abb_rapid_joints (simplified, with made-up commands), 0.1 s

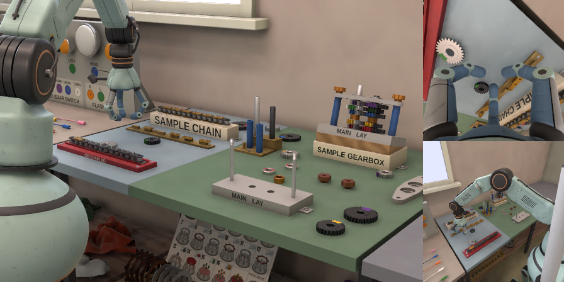R joints -30 45 76 -5 51 32, 499 309 58, 0 0 -100, 100 3 0, 31, tips 0 -23 133, 20 12 133, -20 12 132. Torso joints 258. Base. Camera -635 -969 480, 73 62 -28, 64 -77 -1
MoveAbsJ [-30.5,45.2,76.4,-5.3,50.9,32.0], v10, fine, tool0;
g_MoveTo 30.9;
Set_thumb [0.0,-23.5,132.5];
Set_index [20.1,12.0,132.9];
Set_middle [-20.2,11.9,132.2];
Set_torso [257.8];
Set_base [0.0,0.0,0.0];

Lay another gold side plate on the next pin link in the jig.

MoveAbsJ [-28.0,51.5,63.7,-4.7,56.9,27.8], v600, fine, tool0;
g_MoveTo 31.0;
Set_thumb [0.0,-24.0,133.3];
Set_index [20.0,12.0,133.0];
Set_middle [-19.5,11.5,132.1];
